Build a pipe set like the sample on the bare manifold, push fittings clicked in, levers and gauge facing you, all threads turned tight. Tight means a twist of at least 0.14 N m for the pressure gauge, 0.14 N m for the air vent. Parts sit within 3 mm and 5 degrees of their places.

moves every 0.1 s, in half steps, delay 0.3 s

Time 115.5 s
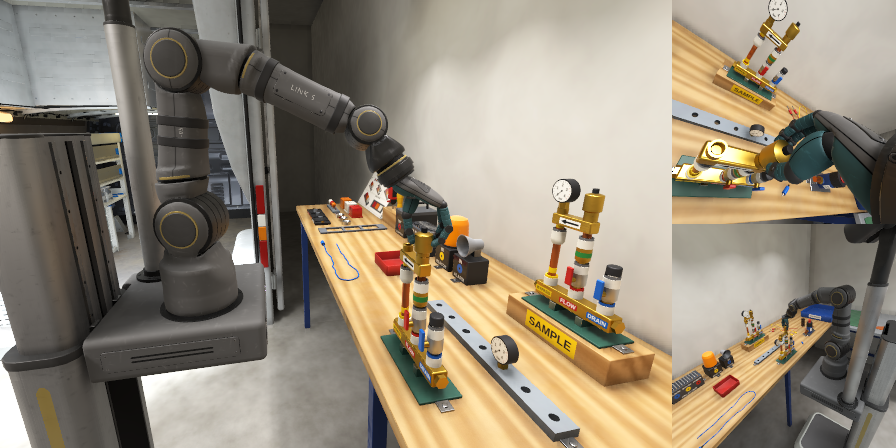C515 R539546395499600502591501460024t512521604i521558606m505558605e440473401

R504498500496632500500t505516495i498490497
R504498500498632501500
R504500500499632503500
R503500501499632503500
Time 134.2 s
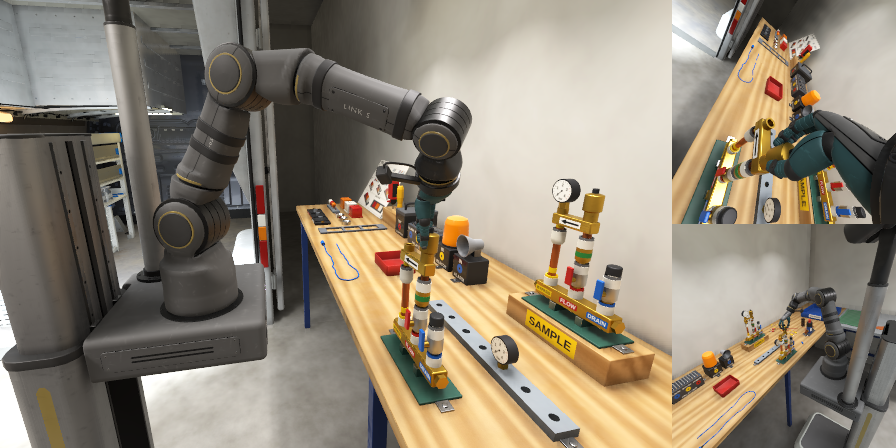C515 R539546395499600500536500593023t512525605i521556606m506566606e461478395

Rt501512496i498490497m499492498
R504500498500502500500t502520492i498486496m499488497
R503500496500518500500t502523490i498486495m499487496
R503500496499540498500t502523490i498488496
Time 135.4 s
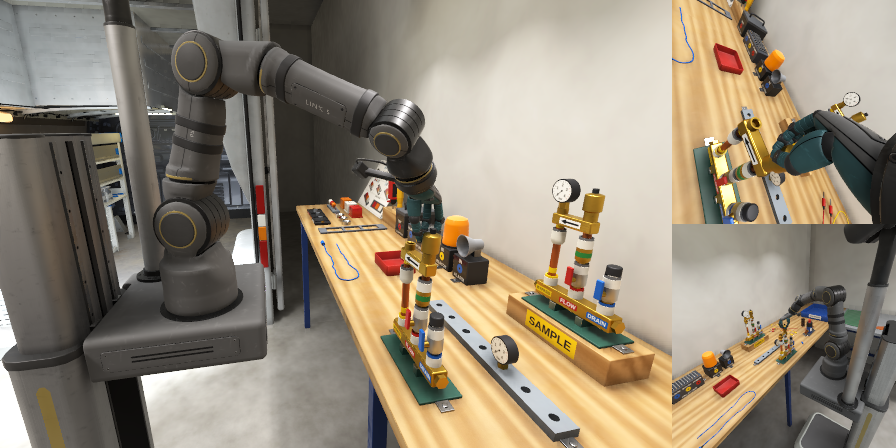C515 R539546396500600501573500568004t517538601i519546603m506563605e451475397

Rt499504498i499498499m500496499
Rt500499500i500501500m500501500
Rt500499500i500501500m500501500
Rt499498500i500502500m500501500
Rt498497500i500502500m500502500
Rt498492501i500507501m499504500
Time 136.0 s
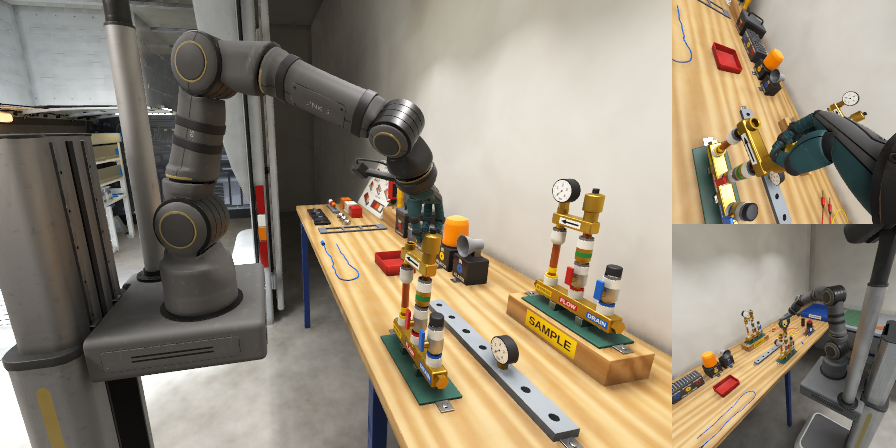C515 R539546396500600501573499568007t518537601i520547603m506565605e451475397

Rt496478503i501518502m499511500
Rt495471502i502528501m499515499
Rt497479502i500527499m500511500
Rt498489500i499511500m500504500
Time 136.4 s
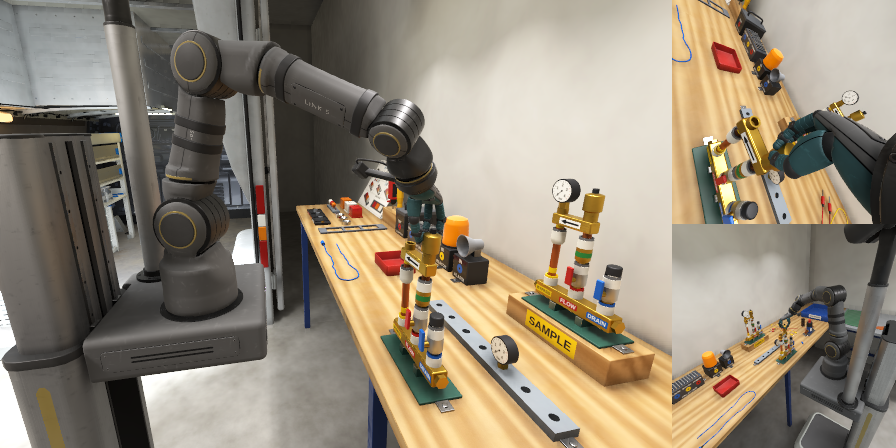C515 R539546396500600501574499568023t516527603i520555604m506571605e451475397

Ri499499500m500498500
Ri499495501m500496500
Ri500496501m500495500
Rm500495500
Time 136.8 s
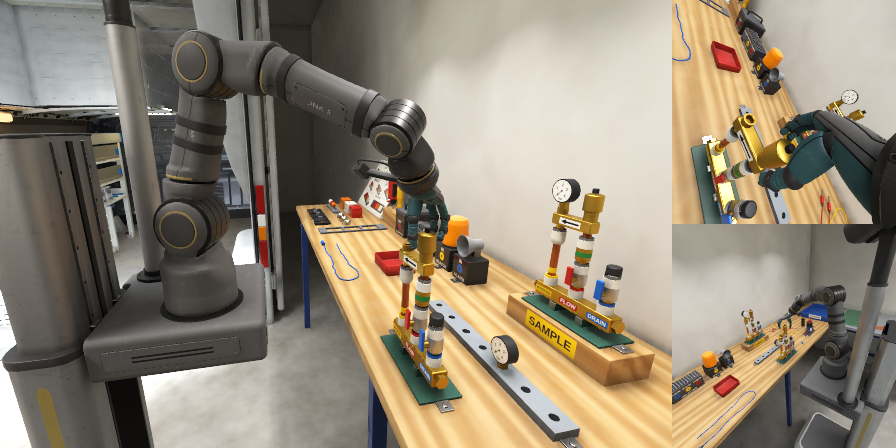C515 R539546395500600500573500568059t513507604i520576605m506580605e451475397

Ri500499500m500496500
hold
hold
R504500500t500503500i500498500m500498500
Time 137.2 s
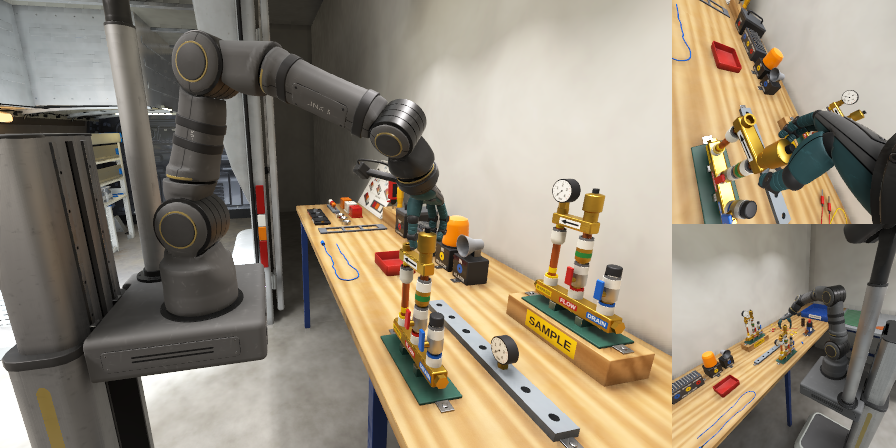C515 R539546395500600500573500568054t513506604i520572605m505574605e451475397

R507500501498500501500t500506500i500495500m500495500
R508500503i500495500m500495500
Rt500505500i500495500m500495500
Rt500504500i500495500m500495500
Rt500504500i500495500m500495500
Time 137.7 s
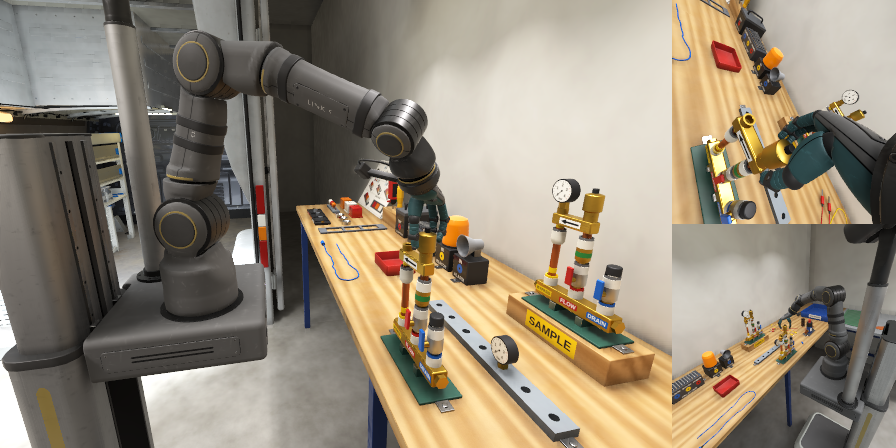C515 R540546396500600500573500568046t513511604i520568605m505569605e452475397

Rt500504500i500495500m500495500
Rt500504500i500495500m500495500
Rt500504500i500495500m500495500
Rt500504500i500495500m500495500
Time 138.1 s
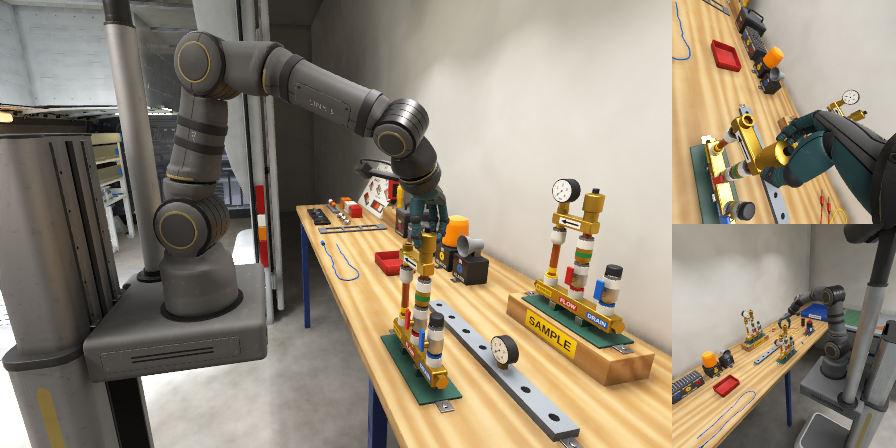C515 R540546396500600500573500568035t513515604i520562605m505563605e452475397

Rt500504500i500495500m500495500
Ri500498499m500498499
Rt501513497i499494498m500495498
Rt502522493i498490497m500491496
Rt502523492i498489497m499490496
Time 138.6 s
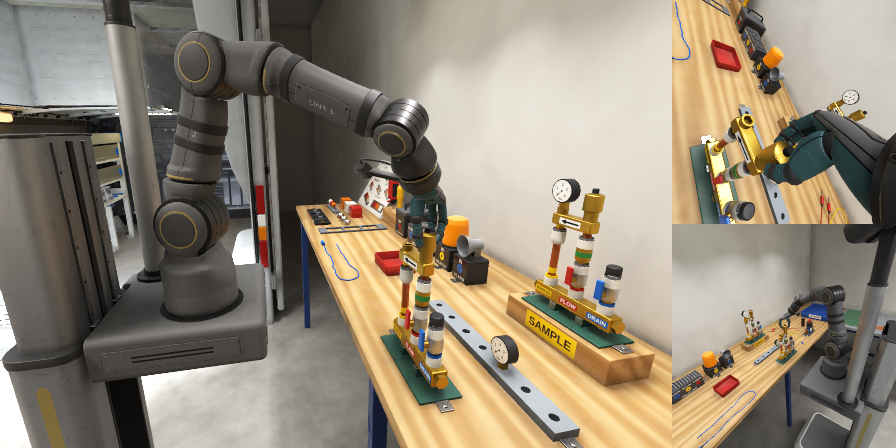C515 R540546396500600500573500568027t513518605i520557606m505558605e452475397

Rt502523493i498487497m499488496
R502498499
R502498499500504500500
R501498497500524500500t502523492
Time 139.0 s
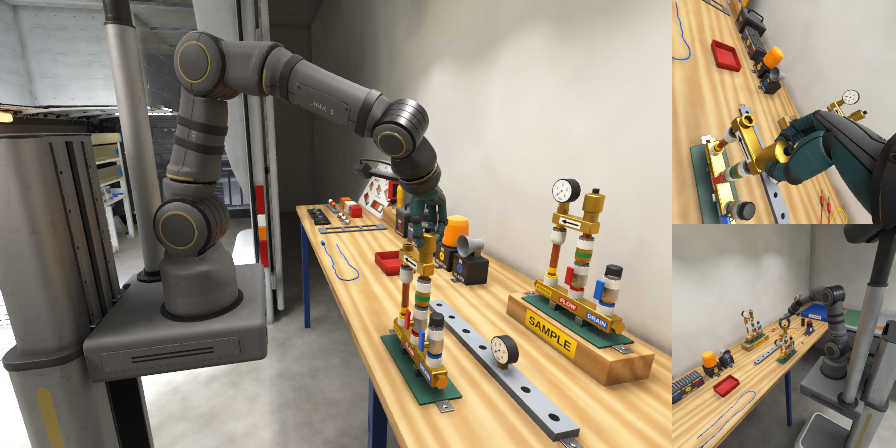C515 R540546396500600500573500568024t513521604i520557605m505558605e452475397

R501500497500546500500
R500500500500562500500
R500498500500564500500
R502498499500546500500t507524492
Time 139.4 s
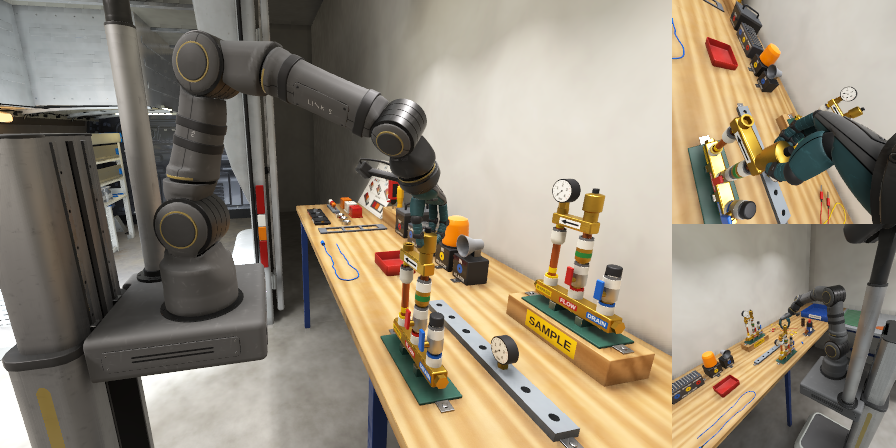C515 R540546396500600500581500559024t511520604i520556605m505558605e450475398

hold
Rt511524493i499491497
hold
Rt512525492
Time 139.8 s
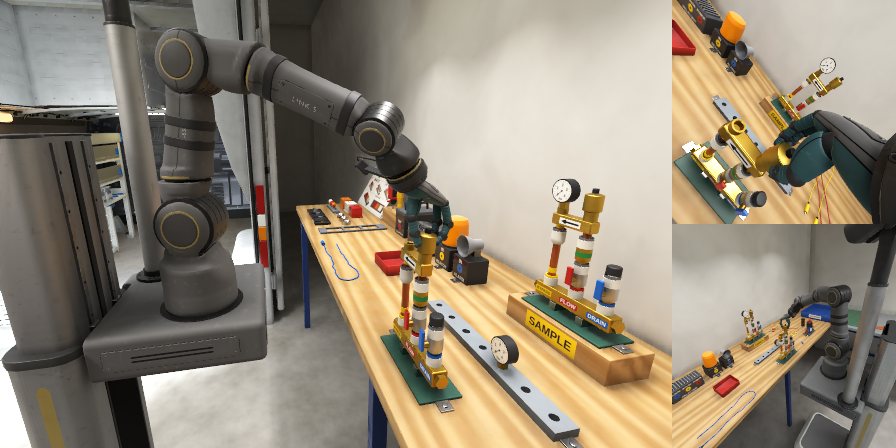C515 R540546396499600500594500533024t507520604i520554605m505558606e444474399

Rt509519495i498493498m500490496
R499500498499492498500t502506499i499498499m500497499
R497500495500486500500t499500500i500501500m500501500
Rt499499500i500501500m500501500
R498500496500494500500t499498500i500501500m500502500
Rt499498500i500502500m500502500
